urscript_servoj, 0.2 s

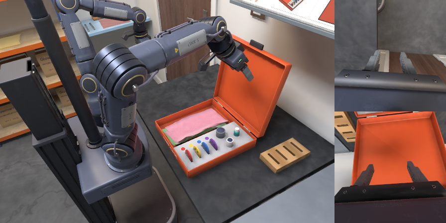R joints 30 7 46 94 -38 54 24, 522 -236 282, 58 0 -82, 0 100 0, 79. L joints -34 0 -42 111 -21 68 0, 351 317 148, 0 0 -100, 0 100 0, 47. Torso joints 422. Base. Camera 28 -776 725, 26 71 -65, 90 -43 -10
servoj([0.5172, 0.1228, 0.7977, 1.6449, -0.6594, 0.9408, 0.4122]) # right
rq_move(71) # right
servoj([-0.5987, 0.0031, -0.7396, 1.9314, -0.3726, 1.1793, -0.0028]) # left
rq_move(145) # left
set_torso([0.422])
set_base([0.000, 0.000, 0.0000])

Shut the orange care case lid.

servoj([0.4839, 0.0608, 0.8069, 1.6219, -0.6854, 0.8738, 0.4519]) # right
servoj([-0.5984, 0.0042, -0.7399, 1.9309, -0.3717, 1.1786, -0.0034]) # left
set_base([0.000, 0.000, -0.0001])
